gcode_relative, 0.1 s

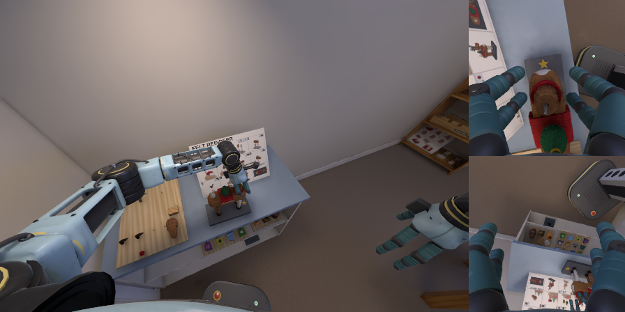R 302 -381 377, 0 1 -100, -71 71 1, 112, tips 19 -66 131, 19 66 131, -19 66 131, -19 -66 131. L 503 26 207, 7 -26 -96, -96 -29 1, 51, tips 19 34 131, 19 -33 131, -19 -34 131, -19 34 131. Base. Camera 132 10 799, 67 10 -73, 14 -99 0

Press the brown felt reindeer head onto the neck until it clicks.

T2 G91 G1 X0.4 Y0.8 Z4.0 A0.0 B0.0 C0.0 S50.8
